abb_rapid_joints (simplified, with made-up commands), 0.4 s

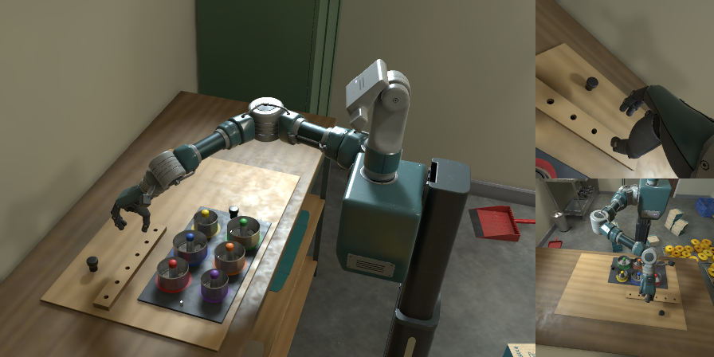R joints 89 22 -96 82 -124 66 -115, 665 7 109, 0 -2 -100, 100 6 -1, 46, tips 15 16 124, 24 77 125, 6 77 125, -10 40 66, -21 39 59. Torso joints 696. Base. Camera 20 1081 1135, 21 -79 -58, -96 -28 4
MoveAbsJ [89.3,22.1,-95.9,82.1,-123.6,66.4,-114.7], v10, fine, tool0;
g_MoveTo 46.4;
Set_thumb [15.3,15.9,124.0];
Set_index [23.5,77.4,125.2];
Set_middle [6.0,77.3,124.9];
Set_ring [-9.6,40.5,65.7];
Set_little [-21.0,38.8,59.4];
Set_torso [696.3];
Set_base [0.0,0.0,0.0];

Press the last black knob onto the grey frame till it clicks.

MoveAbsJ [86.8,6.0,-94.3,55.2,-118.0,58.2,-129.7], v300, fine, tool0;
g_MoveTo 46.6;
Set_thumb [15.4,16.0,124.0];
Set_index [23.4,76.8,125.2];
Set_middle [6.0,77.3,124.8];
Set_ring [-9.6,41.2,65.7];
Set_little [-21.1,39.4,59.1];
